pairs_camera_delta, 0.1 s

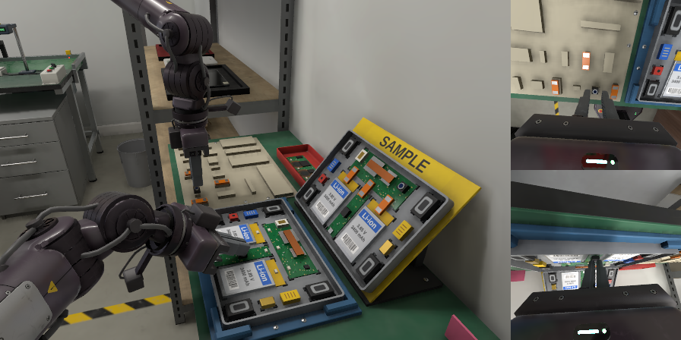R -26 124 561, 67 30 68, -55 -40 73, 2. L -125 15 734, 0 88 47, 28 45 -85, 21. Base. Camera 399, 0 -88 -47

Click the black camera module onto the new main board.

R: position x=-1 y=+13 z=+4 rotation rx=-1.4 ry=-0.6 rz=+1.1 grip=+4 | L: position x=-2 y=+5 z=+5 rotation rx=+0.1 ry=-0.1 rz=+0.2 | base forward=+0 left=+0 turn_left=+0.0
